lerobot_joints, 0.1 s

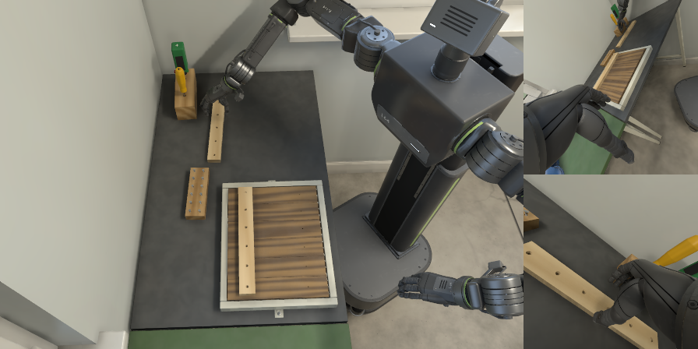R joints 87 92 -123 100 38 -30 79, 414 -535 840, 5 8 -100, 84 -54 0, 55, tips 12 6 105, 18 73 105, 3 73 105, -11 74 102, -23 75 92. L joints 115 108 -112 128 109 -67 -43, 332 341 1018, 0 0 -100, -50 87 0, 81, tips 13 10 103, 18 -89 104, 3 -90 105, -11 -90 102, -24 -88 86. Torso joints 746. Base. Camera 808 406 1993, -28 -46 -84, -85 53 0
{"right_j1.pos": 86.8, "right_j2.pos": 92.4, "right_j3.pos": -123.4, "right_j4.pos": 99.9, "right_j5.pos": 38.0, "right_j6.pos": -30.0, "right_j7.pos": 79.1, "right_grip.pos": 68, "right_thumb_x.pos": 12.5, "right_thumb_y.pos": 5.6, "right_thumb_z.pos": 104.6, "right_index_x.pos": 17.9, "right_index_y.pos": 72.9, "right_index_z.pos": 105.3, "right_middle_x.pos": 2.9, "right_middle_y.pos": 72.8, "right_middle_z.pos": 105.2, "right_ring_x.pos": -10.9, "right_ring_y.pos": 73.9, "right_ring_z.pos": 102.5, "right_little_x.pos": -22.8, "right_little_y.pos": 75.1, "right_little_z.pos": 91.7, "left_j1.pos": 115.0, "left_j2.pos": 108.0, "left_j3.pos": -112.2, "left_j4.pos": 128.0, "left_j5.pos": 109.4, "left_j6.pos": -67.2, "left_j7.pos": -42.5, "left_grip.pos": 100, "left_thumb_x.pos": 12.7, "left_thumb_y.pos": 10.4, "left_thumb_z.pos": 103.3, "left_index_x.pos": 17.7, "left_index_y.pos": -89.1, "left_index_z.pos": 104.2, "left_middle_x.pos": 3.3, "left_middle_y.pos": -89.5, "left_middle_z.pos": 105.2, "left_ring_x.pos": -10.5, "left_ring_y.pos": -90.1, "left_ring_z.pos": 102.1, "left_little_x.pos": -23.7, "left_little_y.pos": -87.9, "left_little_z.pos": 85.7, "t1.pos": 745.8, "forward.pos": 0.0, "left.pos": 0.0, "turn_left.pos": 0.0}

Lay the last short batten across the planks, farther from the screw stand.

{"right_j1.pos": 84.3, "right_j2.pos": 88.6, "right_j3.pos": -125.7, "right_j4.pos": 97.0, "right_j5.pos": 31.6, "right_j6.pos": -27.2, "right_j7.pos": 88.0, "right_grip.pos": 68, "right_thumb_x.pos": 12.4, "right_thumb_y.pos": 5.8, "right_thumb_z.pos": 104.6, "right_index_x.pos": 18.0, "right_index_y.pos": 72.8, "right_index_z.pos": 105.3, "right_middle_x.pos": 2.9, "right_middle_y.pos": 72.6, "right_middle_z.pos": 105.1, "right_ring_x.pos": -10.8, "right_ring_y.pos": 74.2, "right_ring_z.pos": 102.4, "right_little_x.pos": -22.6, "right_little_y.pos": 75.3, "right_little_z.pos": 91.9, "left_j1.pos": 115.0, "left_j2.pos": 107.9, "left_j3.pos": -112.2, "left_j4.pos": 128.0, "left_j5.pos": 109.4, "left_j6.pos": -67.2, "left_j7.pos": -42.5, "left_grip.pos": 100, "left_thumb_x.pos": 12.7, "left_thumb_y.pos": 10.4, "left_thumb_z.pos": 103.3, "left_index_x.pos": 17.7, "left_index_y.pos": -89.1, "left_index_z.pos": 104.2, "left_middle_x.pos": 3.3, "left_middle_y.pos": -89.5, "left_middle_z.pos": 105.2, "left_ring_x.pos": -10.5, "left_ring_y.pos": -90.1, "left_ring_z.pos": 102.1, "left_little_x.pos": -23.7, "left_little_y.pos": -87.9, "left_little_z.pos": 85.7, "t1.pos": 745.8, "forward.pos": 0.0, "left.pos": 0.2, "turn_left.pos": 0.0}
